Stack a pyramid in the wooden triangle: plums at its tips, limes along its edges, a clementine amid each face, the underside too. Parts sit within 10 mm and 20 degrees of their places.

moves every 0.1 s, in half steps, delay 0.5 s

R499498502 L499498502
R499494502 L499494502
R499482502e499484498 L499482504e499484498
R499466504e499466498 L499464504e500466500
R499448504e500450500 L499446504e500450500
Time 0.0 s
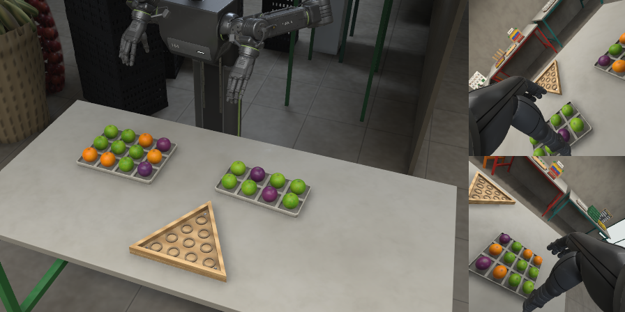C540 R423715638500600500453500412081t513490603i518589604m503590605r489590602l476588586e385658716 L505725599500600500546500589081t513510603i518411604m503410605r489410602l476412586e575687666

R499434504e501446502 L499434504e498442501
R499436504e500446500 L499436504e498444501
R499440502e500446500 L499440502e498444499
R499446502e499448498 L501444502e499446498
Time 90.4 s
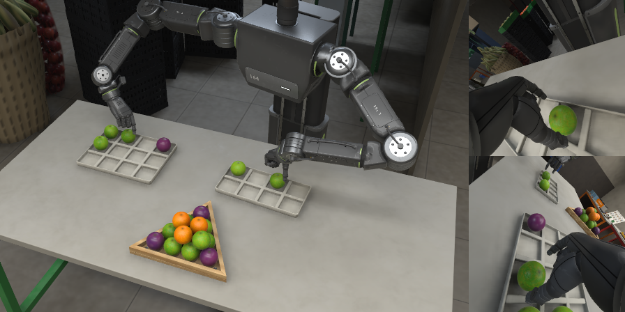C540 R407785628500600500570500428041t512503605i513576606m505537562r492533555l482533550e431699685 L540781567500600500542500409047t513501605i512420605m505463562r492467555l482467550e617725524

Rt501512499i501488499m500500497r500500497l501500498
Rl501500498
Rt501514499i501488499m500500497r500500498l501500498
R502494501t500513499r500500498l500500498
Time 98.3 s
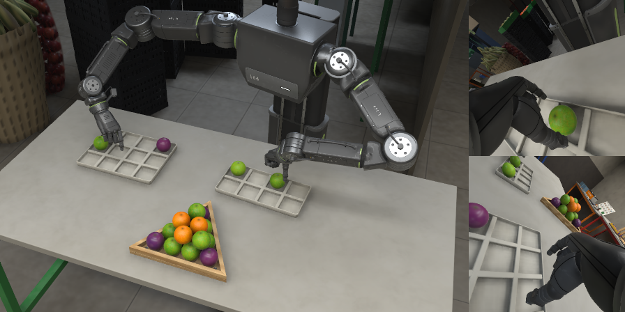C540 R397776603501600500561499420047t512498604i513580606m505536562r492534555l482533550e424700669 L540781567500600500542500409047t513501605i512420605m505463562r492467555l482467550e617725524

R486504516501502502500
hold
hold
hold
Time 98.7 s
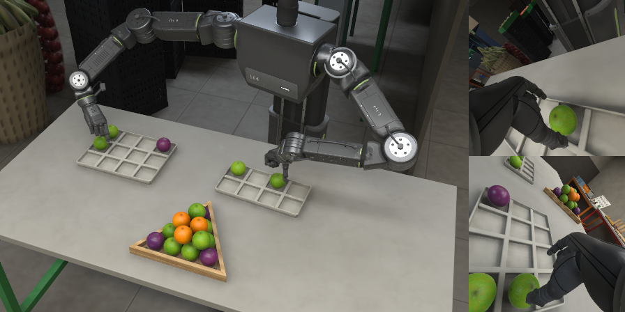C540 R384780616500600499557499418047t512498604i513580606m505536562r492534555l482533550e424703669 L540781567500600500542500409047t513501605i512420605m505463562r492467555l482467550e617725524

hold
hold
R506498498
R505498496
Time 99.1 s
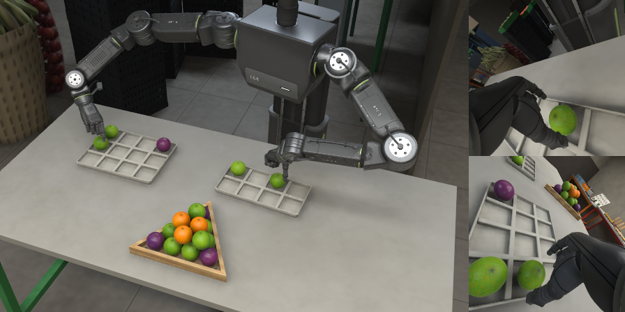C540 R383781618500600500557500418047t512498604i513580606m505536562r492534555l482533550e424703668 L540781567500600500542500409047t513501605i512420605m505463562r492467555l482467550e617725524

hold
R504498499
hold
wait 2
R502528501t500506500i500496500
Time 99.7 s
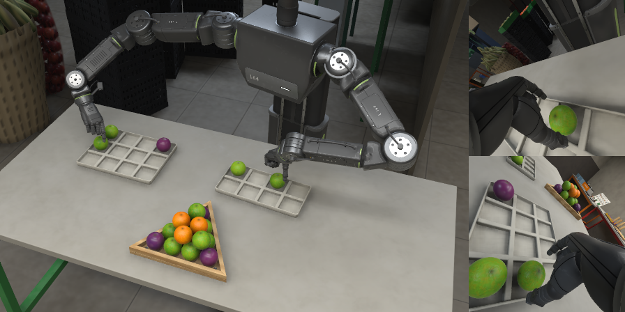C540 R383781617500600500557500418047t512498604i513580606m505536562r492534555l482533550e424703668 L540781567500600500542500409047t513501605i512420605m505463562r492467555l482467550e617725524

R502556501t500512500i500490500
R504560501t500512500i500490500
R502542499t500510500i500490500
R502518501500500500500t500502500i500499500
Rt501506500i501495500m500500498r500500498l500500499
R502502501t501511499i501490499m500500497l501500498
